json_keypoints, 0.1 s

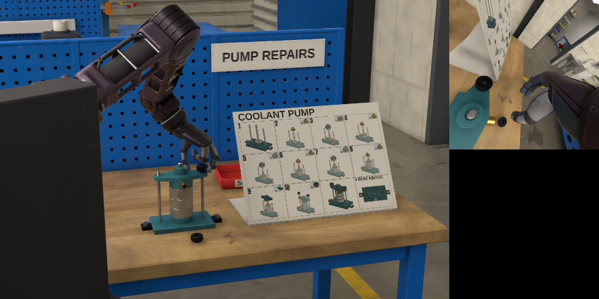R 139 -601 178, 0 -1 -100, -79 -61 0, 40, tips 12 13 104, 19 65 105, 5 66 105, -8 34 55, -18 33 50. Base. Camera -1010 488 712, 67 -68 -30, -72 -70 0
{"arm": {"points": [139.3, -600.4, 298.4, 162.9, -582.8, 178.3, 115.3, -619.2, 178.5], "thumb": [12.5, 13.1, 104.3], "index": [19.5, 65.4, 105.0], "middle": [5.4, 65.7, 104.8], "ring": [-8.0, 33.7, 55.1], "little": [-17.8, 32.6, 50.0]}, "base": [0.0, 0.0, 0.000]}

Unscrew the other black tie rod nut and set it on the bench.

{"arm": {"points": [160.6, -625.6, 312.8, 186.8, -612.0, 192.7, 133.9, -640.1, 192.9], "thumb": [12.5, 13.0, 104.3], "middle": [5.4, 65.8, 104.7], "ring": [-8.0, 33.8, 55.0], "little": [-17.7, 32.6, 50.1]}, "base": [-0.1, 0.0, 0.000]}
